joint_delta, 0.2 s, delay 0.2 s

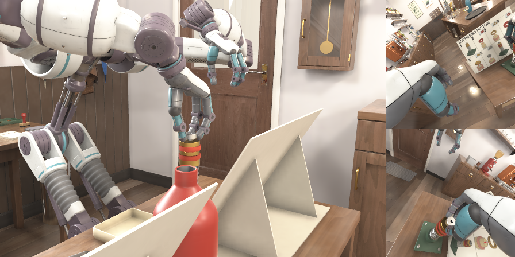R joints 148 62 -124 106 -52 50 131, 678 -249 211, -1 1 -100, 25 97 0, 21, tips 19 37 153, 34 77 154, 8 79 154. L joints 112 51 -63 139 64 -103 79, 567 127 308, 0 0 -100, -100 -1 0, 57, tips 21 -20 153, 30 -96 155, 6 -97 155. Torso joints 384. Base. Camera 1177 -997 408, -53 82 -20, 84 55 1

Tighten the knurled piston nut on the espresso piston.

R485506521502490503503501t499500500i500501500m500501500 L500500500500500500500501t500501500i500500500m500500500 B500500500
